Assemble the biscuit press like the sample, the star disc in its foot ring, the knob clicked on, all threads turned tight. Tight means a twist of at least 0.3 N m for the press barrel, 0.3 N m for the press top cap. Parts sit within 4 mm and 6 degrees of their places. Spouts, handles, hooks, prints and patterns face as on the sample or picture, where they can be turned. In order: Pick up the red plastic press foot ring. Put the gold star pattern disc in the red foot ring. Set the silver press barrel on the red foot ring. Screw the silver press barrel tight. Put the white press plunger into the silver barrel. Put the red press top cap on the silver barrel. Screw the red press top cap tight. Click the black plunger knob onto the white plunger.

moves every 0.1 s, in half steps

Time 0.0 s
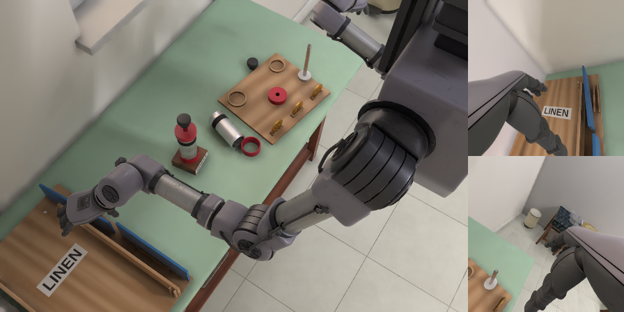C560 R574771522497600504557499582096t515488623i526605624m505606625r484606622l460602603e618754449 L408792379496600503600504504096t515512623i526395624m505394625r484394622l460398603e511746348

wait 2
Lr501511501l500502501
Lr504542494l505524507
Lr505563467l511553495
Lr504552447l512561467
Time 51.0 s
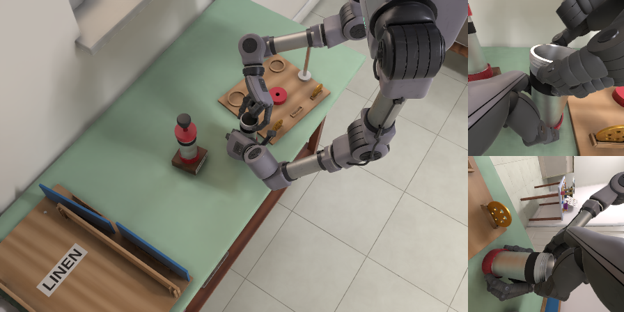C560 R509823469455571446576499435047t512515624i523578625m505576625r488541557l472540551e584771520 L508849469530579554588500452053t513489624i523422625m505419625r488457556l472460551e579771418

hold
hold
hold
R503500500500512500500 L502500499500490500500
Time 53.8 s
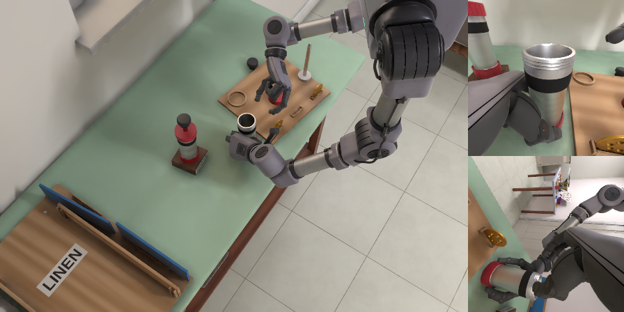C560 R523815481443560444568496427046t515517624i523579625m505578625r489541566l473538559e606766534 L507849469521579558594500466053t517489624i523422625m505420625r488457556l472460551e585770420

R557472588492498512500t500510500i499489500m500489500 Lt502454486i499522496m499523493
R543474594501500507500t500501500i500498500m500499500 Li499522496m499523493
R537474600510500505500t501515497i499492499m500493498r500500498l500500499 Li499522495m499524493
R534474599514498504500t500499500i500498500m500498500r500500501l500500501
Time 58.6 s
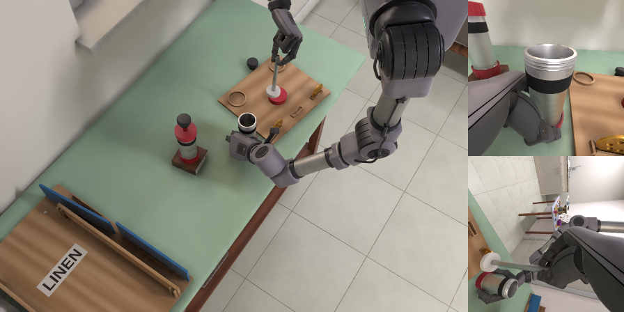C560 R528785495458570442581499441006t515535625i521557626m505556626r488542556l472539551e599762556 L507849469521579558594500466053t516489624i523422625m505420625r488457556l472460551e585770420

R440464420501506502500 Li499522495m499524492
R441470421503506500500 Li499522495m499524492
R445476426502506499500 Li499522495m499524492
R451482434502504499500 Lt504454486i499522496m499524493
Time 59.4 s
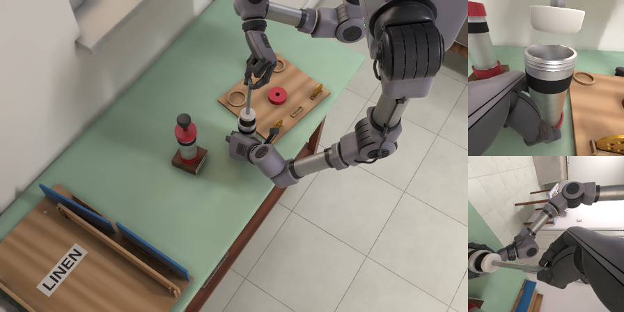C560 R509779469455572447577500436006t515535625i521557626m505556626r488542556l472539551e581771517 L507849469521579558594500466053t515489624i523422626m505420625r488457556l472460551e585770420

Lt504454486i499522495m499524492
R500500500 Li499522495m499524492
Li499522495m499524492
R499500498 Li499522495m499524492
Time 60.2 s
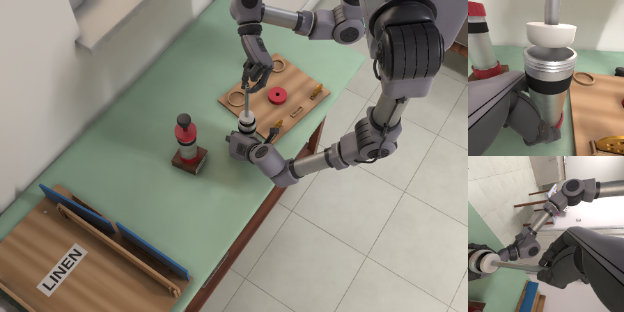C560 R507781469458574447577497436006t515535625i521557626m505556626r488542556l472539551e578770516 L507849469521579558594500466053t515489624i523422626m505420625r488457556l472460551e585770420

R500514500 Li500522495m499524492
R500516500 Li500522495m499524492
R500518500 Li500522495m499524492
R501522502 Li500522495m499524492
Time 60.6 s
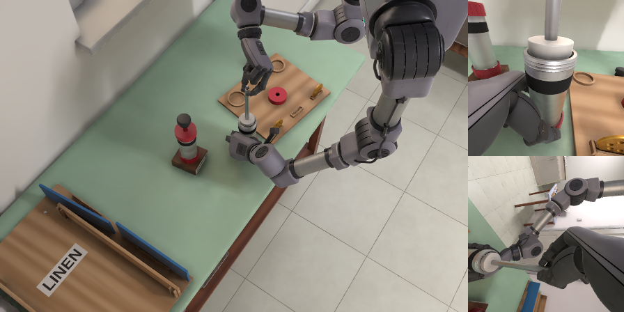C560 R507785469458574447577497436006t515535625i521557626m505556626r488542556l472539551e580770517 L507849469521579558594500466053t515489624i523422626m505420625r488457556l472460551e585770420

R503540500 Li500522495m499524492
R501560502 Li500522495m499524492
R501576502 Li500522495m499524492
R501584502 Li500522495m499524492
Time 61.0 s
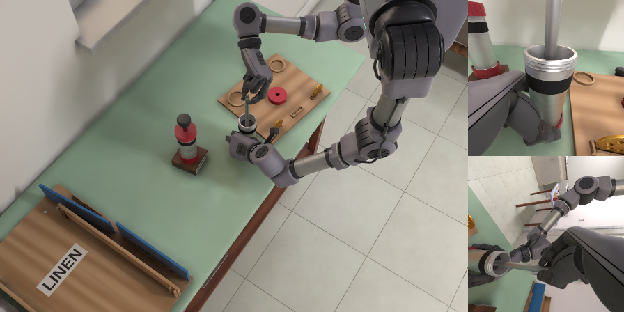C560 R507796469458574447577497436006t515535625i521557626m505556626r488542556l472539551e582771518 L507849469521579558594500466053t515489624i523422626m505420625r488457556l472460551e585770420

R503580500 Li500522495m499524492
R503564500 Li500522495m499524492
R501548502 Li500522495m499524492
R501534502 Li500522495m499524492
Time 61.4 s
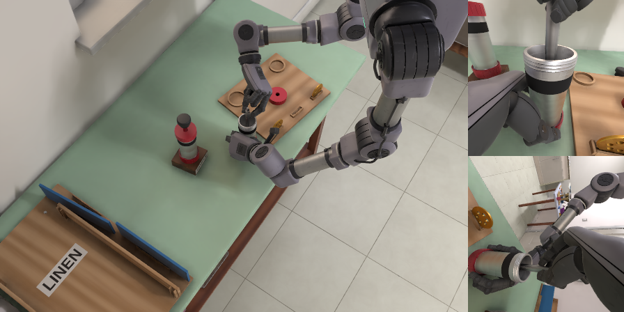C560 R508811469458574447577497436006t515535625i521557626m505556626r488542556l472539551e583771520 L507849469521579558594500466053t515489624i523422626m505420625r488457556l472460551e585770420

R500518500 Li500522495m499524492
Li500522495m499524492
Li500522495m499524492
Li500522495m499524492
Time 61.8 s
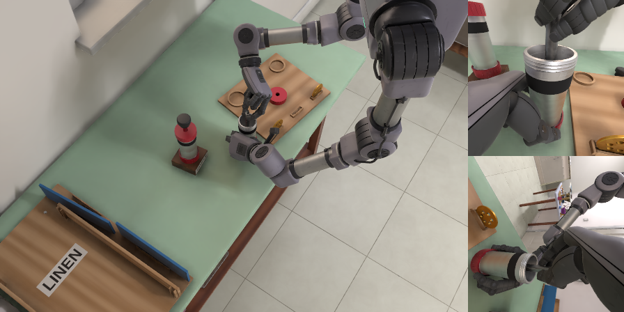C560 R508814469458574447577497436006t515535625i521557626m505556626r488542556l472539551e583771520 L507849469521579558594500466053t515489624i523422626m505420625r488457556l472460551e585770420

Rt502509497i500494498m500496498l500501500 Li500522495m499524492
R500500500t501503499i500498499m500499499 Li500522495m499524492
Rt500499500i500501500m500501500l500499500 Li500522495m499524492
Rl500499500 Li500522495m499524492
Rt500499500i500501500m500501500 Li500522495m499524492
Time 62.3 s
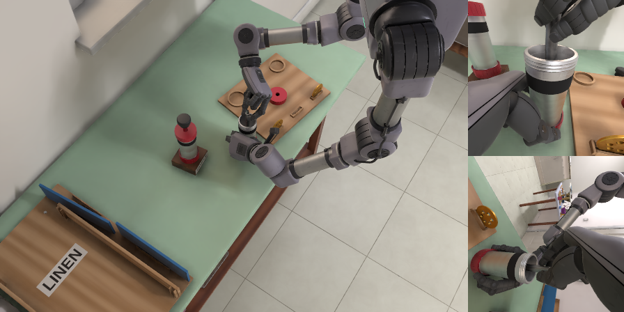C560 R508814469458574447577497436010t515533625i521559626m505558626r488542556l472539551e583771520 L507849469521579558594500466053t515489624i523422626m505420625r488457556l472460551e585770420

Ri500501500m500501500 Li500522495m499524492
Rt500497500i500503500m500503500 Li500522495m499524492
Rt500495500i501506500m500506500r500499503l500499502 Li500522495m499524492
Rt500496499i501505499r500499505l500499505 Li500522495m499524492
Rt500498499r500499505l500499506 Li500522495m499524492
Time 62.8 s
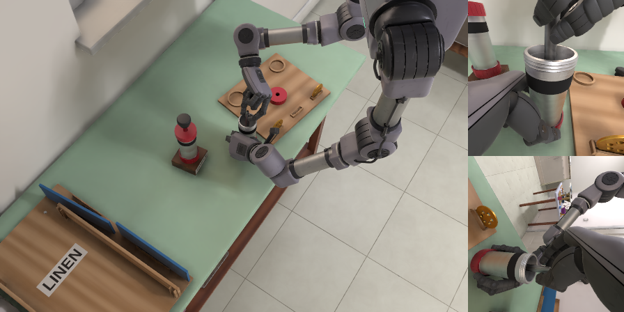C560 R508814469458574447577497436019t515529625i522563626m505563626r488542559l473538553e583771520 L507849469521579558594500466053t515489624i523422626m505420625r488457556l472460551e585770420

Rr500499506l500499505 Li500522495m499524492
Rt500501500r500499505l500500504 Li500522495m499524492
R501498504500500497500r500499504l500500502 Li500522495m499524492
R513494518505502493500 L500500500500508500500i500522495m499524492
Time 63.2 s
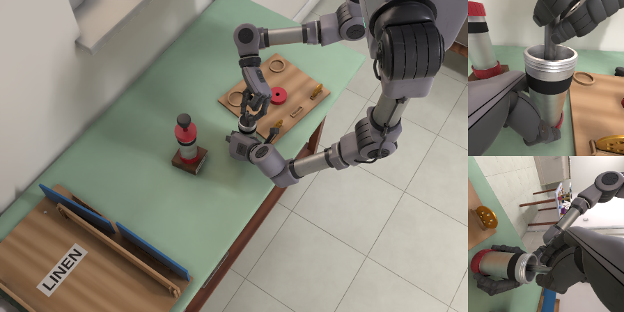C560 R508813469459574447577497436020t515530624i522565625m505564626r489540565l473538559e583771520 L507849469521579558594500466053t515489624i523422626m505420625r488457556l472460551e585770420

R525494536508504488500t500498500i500501500m500502499 L498500501500518500500i500522495m499524492
R533506545518506474500t500495500i500505500m500505499 L496498501500526500500i500522495m499524492
R532520544527508464500t500491500i501508500m500508500 L496498501500528500500i500522495m499524492
R525532542533512459500t500489500i501510500m500510500 L496498498500528500500i500522495m499524492
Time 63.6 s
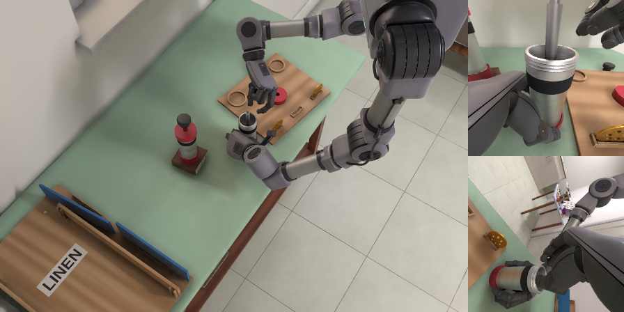C560 R514815478470586458573493432028t515525624i522569625m505569625r489540566l473538559e585771525 L507849469530579554588500452053t515489624i523422626m505420625r488457556l472460551e579771419

R522538544535516455500t500489500i501511500m500511500l500500501 L497498500500530500500i500522495m499524492
R516540552536520456500t500489500i501511500m500511500 L498500504500532500500i500522495m499524492
R512540558536522459500t500488500i501511500m500512500 L497500505502534499500i500522495m499524492
R512540561535520457500t500488500i501511500m500511500 L497498503502534499500i500522495m499524492
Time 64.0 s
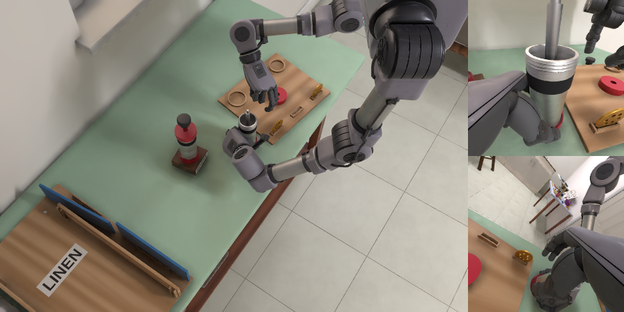C560 R520824490496599485559490420056t515512625i524582625m505582625r489540566l473538560e580771528 L508850469541579546574500433053t515489624i523422626m505420625r488457556l472460551e568770417

R511538559535518457500 L498498501500532500500i500522495m499524492
R508532553533516459500m500504500 L498498501500528500500i500522495m499524492
R512526548533512459500 L498498501499526498500i500522495m499524492
R511522541531510463500 L498498501499524498500i500522495m499524492
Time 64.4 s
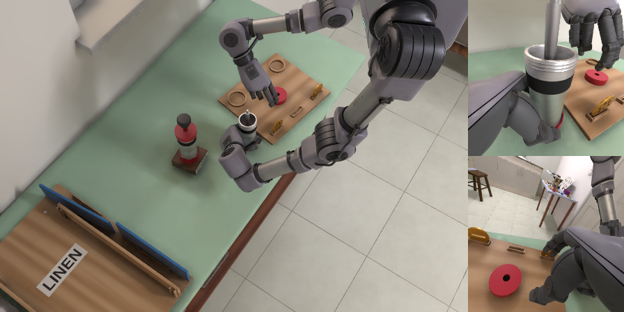C560 R523831502527596508547494412071t515503625i524590625m505590625r489540566l473538560e570770532 L508850469550579536558500418053t515489624i523422626m505420625r488457556l472460551e558768417

R511522535527508467500 L498498501500522500500i500522495m499524492
R515524527519504476500 L500500503500522500500t505454486i500522495m499524492
R517526520513502484500 L500500503500520500500i500522495m499524492
R511518509 L498498501i500522495m499524492
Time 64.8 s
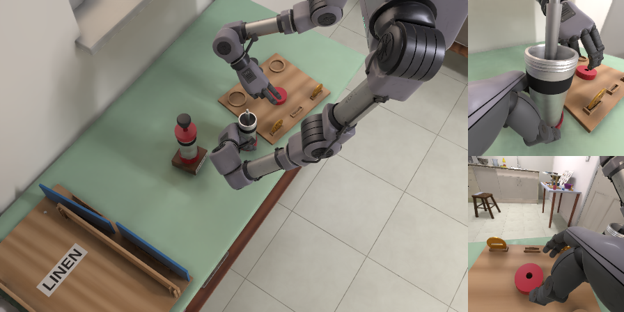C560 R527836509545587521543500410071t515503625i524590625m505590625r489540566l473538560e564769532 L508849469555579527544500410053t515489624i523422626m505420625r488457556l472460551e549765418

L500498500500504500500i500522495m499524492
Li500522495m499524492
Li500522495m499524492
R501502502 Lt504465492i500517497m499519495
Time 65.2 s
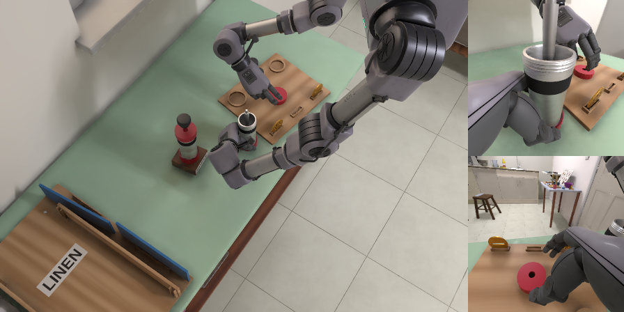C560 R527837509545587521543500410071t515503625i524590625m505590625r489540566l473538560e564769533 L508849469556579526542500409053t515489624i523422626m505420625r488457556l472460551e549765418

R510518505 Lt501487499i500506499m499507499
R518536509 L500500500t500501500i500499500m500499500
R522542510
R519536510t500501500i500498500m500498500 L499500498t501488500i500502500m500502500r500503510l501503508
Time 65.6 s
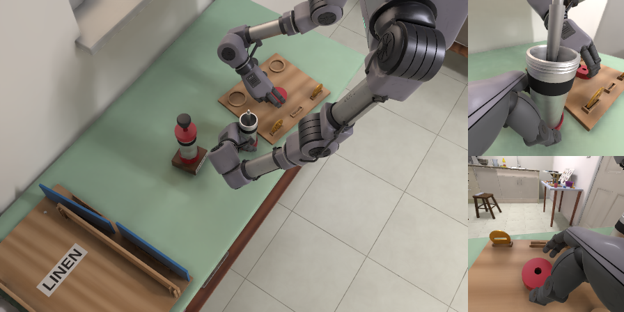C560 R531844511546586521543500410071t515503625i524590625m505590625r489540566l473538560e564769533 L508849469556579526542500409058t515492624i523420626m505418625r488457556l472460551e548765418

R514528507t500505500i499495500m500495500 L495500497502500496500t502477498i499508499m500508499r500503508l501503506
R510520505i499495500 L493500495502500493500t502468494i499513498m500513497r500501504l500501503
R504512502t500504500i499495500m500495500 L493500495502500496500t502467493i499516497m500516496r500500497l500500498
Rt500504500i500495500m500495500 Lr500500497
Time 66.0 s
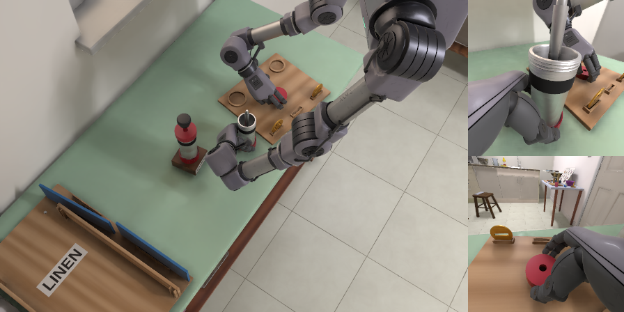C560 R533847512546587521543499410062t515508624i524584625m505586625r489540566l473538560e565769534 L507849468558577527542500409054t514488625i523420625m505418625r489460561l473462556e544763417

Rt500504500i500495500 Lr500500497l500500498
Rt500499500i500499500m500495500 Lr500499497l500499498
hold
Rm500495500 Lt503469493r500499498l500499498
hold
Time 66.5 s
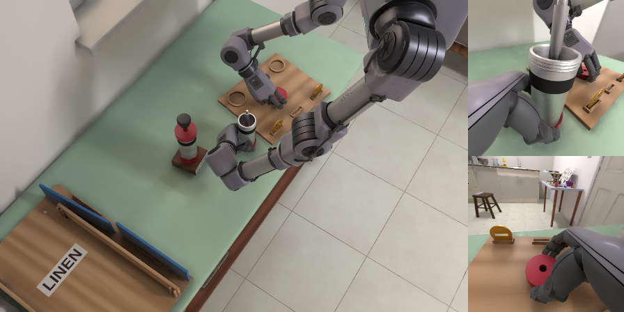C560 R533847511546587520543499410061t515507624i524583625m505583625r489540566l473538560e565769534 L507850468558577527542500409054t514488625i523420625m505418625r488459557l473461553e544763417

R500500503
Rm500495500 Lr500499499l500499499
R500500503m500500501
Rt501511500i500495500m500496500r500500499l500500499
R501500502t501521498i499490499m500492498r500500497l500500497
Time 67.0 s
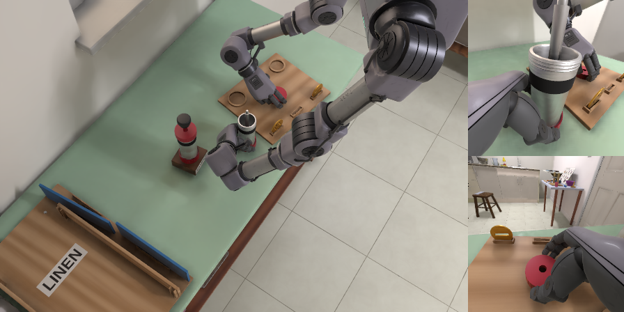C560 R533847512545587521543499410059t515507625i524582625m505582625r489540566l473538560e565769534 L507850468558577527542500409054t514488624i523420625m505418625r488457556l472460552e544763417

Rt502528496i499487499m500487497
R500496500r500500497
R496478495500502500500t502527496i499485498m500485497r500500497l500500498
R491458489500506500500l500500498 Lt504468494l500500499
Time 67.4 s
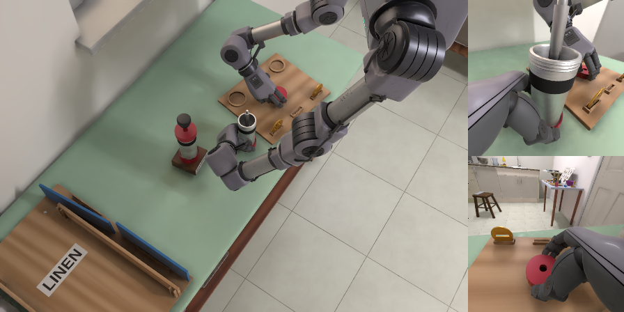C560 R533845512545587521542500409056t515510624i524581625m505581625r489540562l473538557e566769534 L507850468558577527542500409054t514488624i523420625m505418625r488457556l472460551e544763417

R484442475500512500500r500500497l500500498
R473430460497516500500r500501497l500500498
R467428449494522500500
R463426445493526498500r500501498l500501498
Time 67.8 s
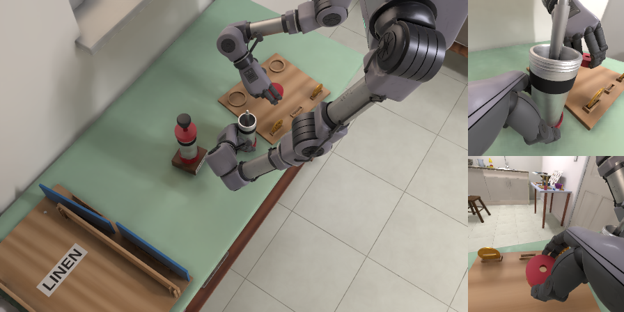C560 R528831504547587514531498405056t515510625i524581625m505581625r488541558l473538554e568770532 L507850468558577527542500409054t515488625i523421625m505418625r488457556l472460551e544763417

R466426445492526499500
R467422446490526503500
R470420449490526503500r500501499l500501498
R471420451491524502500
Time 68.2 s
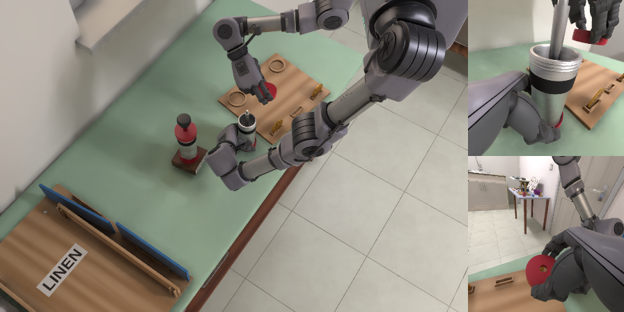C560 R521815492547588499513492401056t515510625i524581625m505581625r488542557l473539552e568770529 L507850468558577527542500409054t515488625i523421625m505418625r488457556l472460551e544763417

R466426445493522501500
R461436436499522498500
R455454428506518495500
R451472426512516492500
